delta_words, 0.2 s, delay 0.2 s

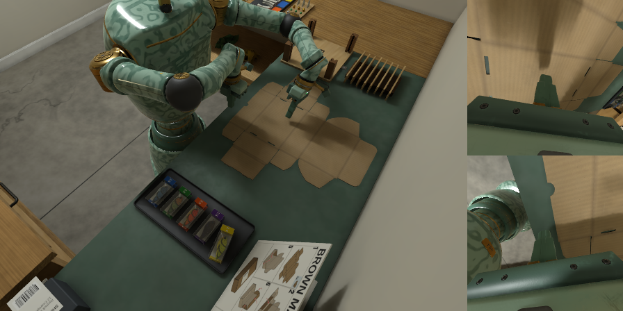R -8 768 770, -1 100 0, 81 1 -59, 0. L 215 780 727, -28 92 -27, -52 -38 -77, 0. Base. Camera 817, 0 82 57, 100 0 0

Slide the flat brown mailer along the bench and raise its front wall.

R right 1 away 2 tipaway 0 open 1 L left 13 down 27 near 16 tipaway 0 open 1 B500500500
